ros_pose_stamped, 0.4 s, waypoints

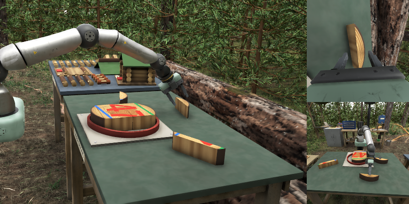R 860 101 74, 55 -5 -83, 83 -8 56, 64. Base. Camera 170 -1289 497, 35 89 -28, 93 -36 4
pose: {position: {x: 0.8600, y: 0.1007, z: 0.0741}, orientation: {x: 0.707, y: 0.644, z: 0.195, w: 0.216}}
gripper: {position: 0.0638}
base: {forward: 0.0000, left: 0.0000, turn_left: 0.000}

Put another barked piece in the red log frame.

pose: {position: {x: 0.8821, y: 0.0980, z: 0.0410}, orientation: {x: 0.707, y: 0.644, z: 0.196, w: 0.217}}
